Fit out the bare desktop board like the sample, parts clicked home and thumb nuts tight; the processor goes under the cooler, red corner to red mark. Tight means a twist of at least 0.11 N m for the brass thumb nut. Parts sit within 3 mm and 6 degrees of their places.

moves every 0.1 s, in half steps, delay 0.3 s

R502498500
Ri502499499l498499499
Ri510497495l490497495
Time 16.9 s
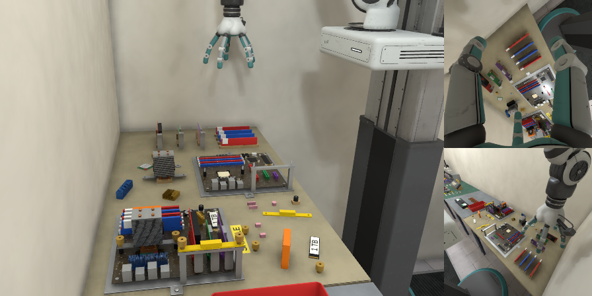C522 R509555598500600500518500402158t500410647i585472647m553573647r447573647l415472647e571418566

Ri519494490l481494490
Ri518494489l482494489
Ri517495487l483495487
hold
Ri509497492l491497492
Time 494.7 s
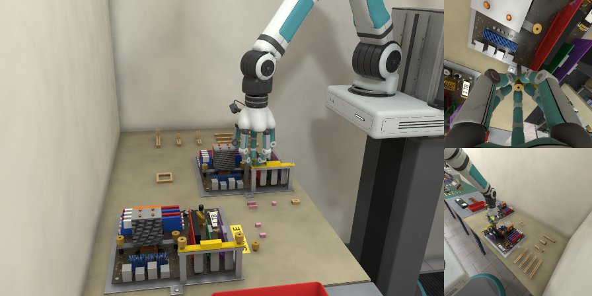C522 R523603493500600500599500485023t500480646i518494646m512516646r489516647l481494646e584468533

R502498502500482502500r503496500l505502500
Rt500505500i495502500m497496500r503495500l505502500
Rt500505500i495502500m497496500r500500499l505502500
Rt500505500i497501500m499500500l500500499
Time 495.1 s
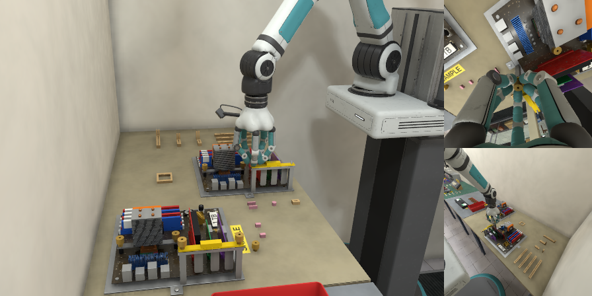C522 R523603493500600500596500529017t500484647i515495647m510513647r490514647l484495647e584468533

Rt500502498i496502497m497496497r504495497l505502497
Rt500505496i491503494m494491494r508489494l511503494
Rt500506495i489503493m493489493r510487493l513504493
Rr509489493
R500498504500510500500m493491494r508490494l511505494
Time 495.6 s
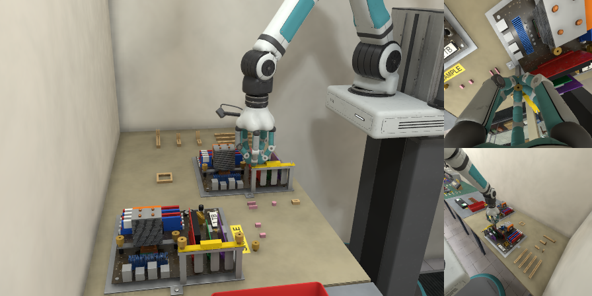C522 R523603493499600500596501529013t500488647i513496647m509512647r490513647l486495647e584468533

R500498502500548500500
R500498502500586500500t500508496i488505493m492491493r509489493l512506493
R500498502498602500500i487506492m490490492r509487491l514506492
R500498502498604500500t500509495i485506491m488489491r509485490l515505491
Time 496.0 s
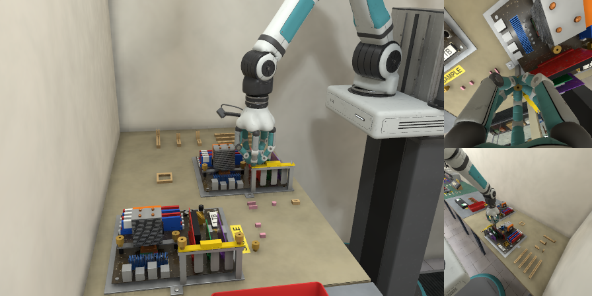C522 R523603493500600500599500513012t500488646i512495646m509511646r491512647l487495647e584468533

R500498502500604500500
R500498502500604500500
R500498502500606500500
R500498502500606500500
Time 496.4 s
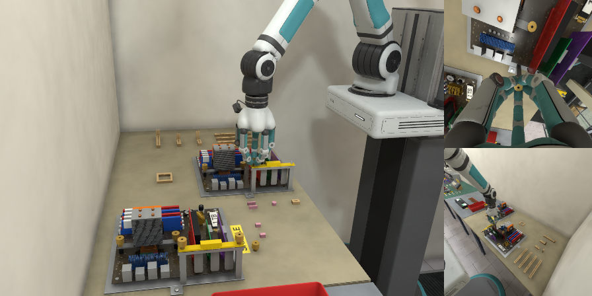C522 R523603494500600500579500439011t500488646i512495646m509511647r492512647l488496646e584468533

R500498500500604500500
R498498500500604502500
R498498500500604502500
R498498500498604500500i485507490m487489490l514506491
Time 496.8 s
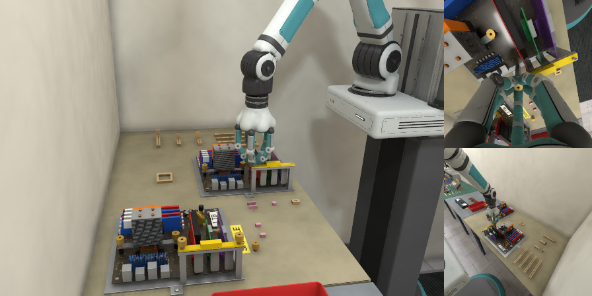C522 R524603494500600500511500401011t500488646i512495647m509511646r492512647l488495646e584468533

R498498502498604500500
R496498502500604500500
R496498502500604500500
R496498502500606502500
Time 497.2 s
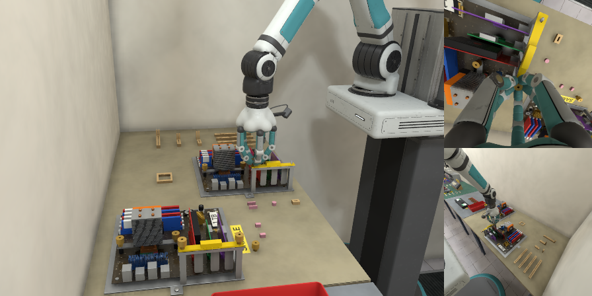C522 R524603494500600500437500423011t500488646i513495647m509510646r492512647l488495646e584468533

R496498502500606502500m487490491r508486491
R496498502498604500500
R496498502498604500500
R498498504500604502500
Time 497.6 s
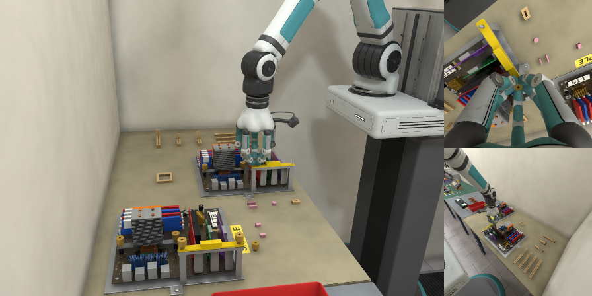C522 R524603493500600500400500492011t500487646i513495647m509510646r492511647l488495647e584468533

R498498504500604502500
R498496504500604500500
R498496504500604500500
R498498504500606500500
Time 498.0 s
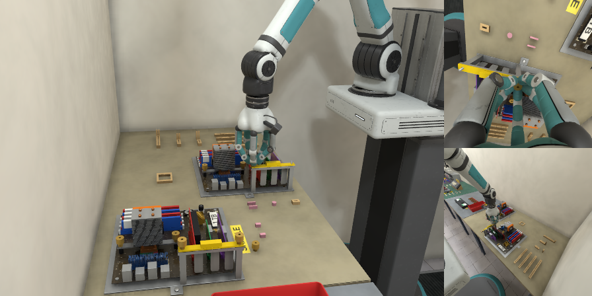C522 R524603493500600500424500566011t500487646i512495646m509510646r491511647l487495647e584468533

R498498504500606502500
R498496504500604502500
R500496504500604500500
R500498504498604500500r510487491l515509490
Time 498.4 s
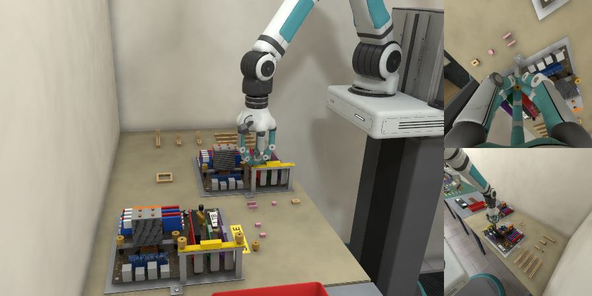C522 R523603493500600500495500600011t500487646i512496646m508510646r491511647l487494647e584468533

R500498504500580502500
R500496504500538502500
hold
R500498504500500500500
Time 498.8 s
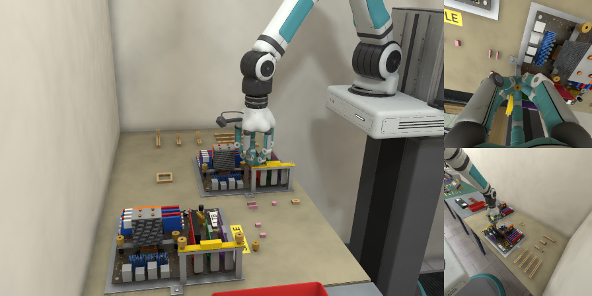C522 R523603493500600500562500578011t500487646i512496646m508511646r490511647l487495647e584468533

hold
Rt500505498i492503496m494495496r505493496l508504496
Rt500499500i499500500m500499500r500499500l501500500
Ri501500500m500501500r500501500l499500500
hold
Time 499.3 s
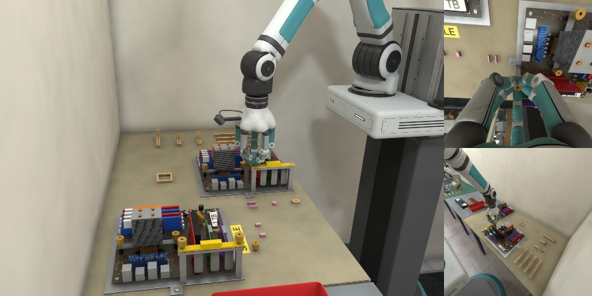C522 R523603493500600500566500575013t500486646i513495647m509511647r490512648l485494648e584468533

Rt500499499i501500499m500501499r500500499l500500499
Rm501501499r500501499l500500499
Rt500496500i504499500m503503500r498503499l497499499
Rm502503500r498503499l496499499
Rt500498500
Rt500499500i502499500l499500500
Rr501501500
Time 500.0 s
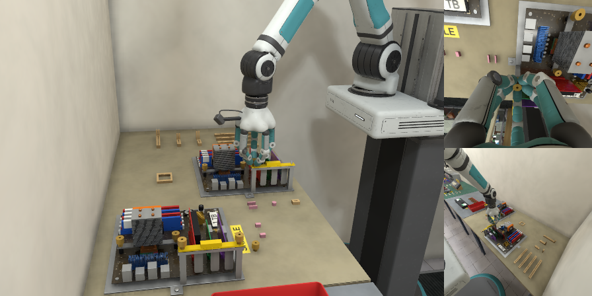C522 R523603493500600500566500576019t500483646i515495646m510514646r488514647l483494647e584468533

Ri501500500r501500500
Rt500499500
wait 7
R502478500500498500500
R502462494500492500500t500499500i502499500m501501500r500501500l499500500
R499464470500476500500
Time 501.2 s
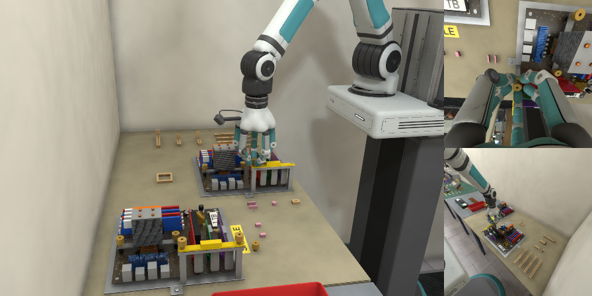C522 R523603493500600500565500576022t500481646i518494646m511515646r488516646l481493646e584468533

R496476442500456500500
R493486418500430500500
R490490408500410500500
R493494410500404500500
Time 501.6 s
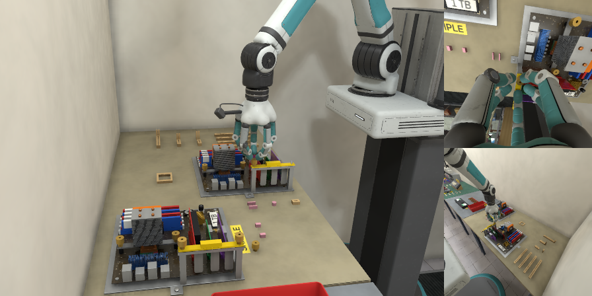C522 R523597488500600500555500584024t500480646i519494646m512516646r488516646l481493646e586468532

R495496414498402500500
R495498420498400500500
R493500422498400500500
R493506422500402500500
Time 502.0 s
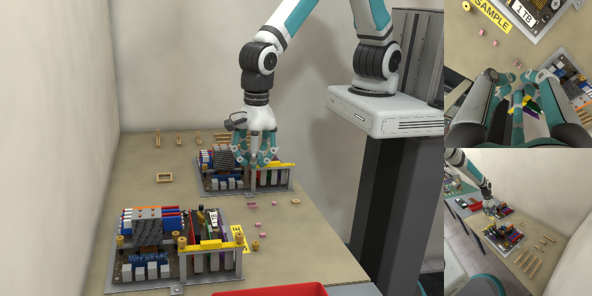C522 R521596468500600501490499600024t500480646i520493646m512516646r488517646l480493646e582474522

R493512420500402500500
R493524422498402500500
R495538426498404500500
R496556440498414500500
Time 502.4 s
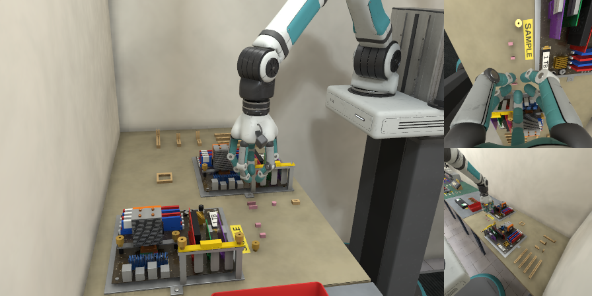C522 R519597450500600501424499565024t500480646i520493646m512516646r488517646l480493646e579482512

R496568456498428500500
R499564478498452500500
R502548494498474502500
R502524502
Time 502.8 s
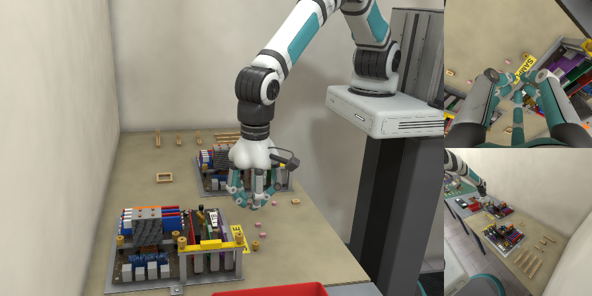C522 R517607435500600500400500502024t500480646i520493646m512516646r488517646l480493646e574495501

R502506502500498500500
R500498502500500500500
hold
hold
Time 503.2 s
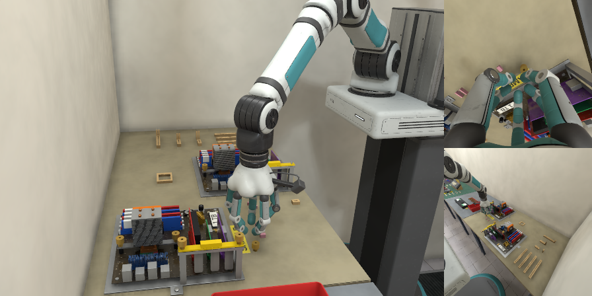C522 R517616433500600500401500484024t500480646i520493646m512516646r488517646l480493646e573499499

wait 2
R496502508
R489506516
R487514517
R491518514
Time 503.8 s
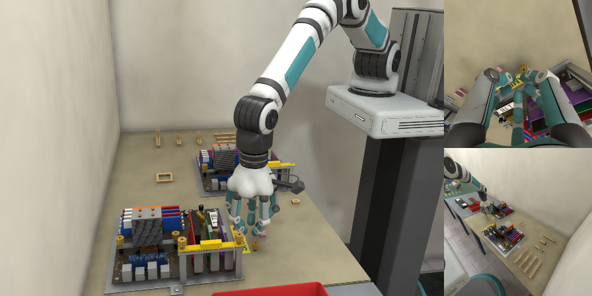C522 R517617433500600500401500484024t500480646i520493646m512516646r488517646l480493646e573499499

R492520510
R494518508
R498516506
R502512504
